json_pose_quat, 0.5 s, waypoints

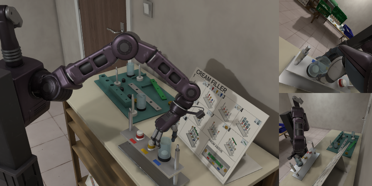R 134 -574 162, 0 -1 -100, -79 62 -1, 48, tips 12 10 105, 21 71 106, 5 70 106, -9 36 47, -19 35 42. Base. Camera -636 -857 862, 76 38 -52, 44 -90 -1
{"arm": {"position": [0.134, -0.574, 0.162], "rotation": [0.000, 0.438, -0.899, 0.005], "gripper": 0.048, "thumb": [0.012, 0.010, 0.105], "index": [0.021, 0.071, 0.106], "middle": [0.005, 0.070, 0.106], "ring": [-0.009, 0.036, 0.047], "little": [-0.019, 0.035, 0.042]}, "base": [0.000, 0.000, 0.000]}

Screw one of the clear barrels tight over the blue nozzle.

{"arm": {"position": [0.132, -0.572, 0.162], "rotation": [0.001, 0.799, -0.601, -0.002], "gripper": 0.047, "index": [0.020, 0.070, 0.106], "middle": [0.005, 0.069, 0.106], "ring": [-0.009, 0.036, 0.046], "little": [-0.018, 0.035, 0.042]}}
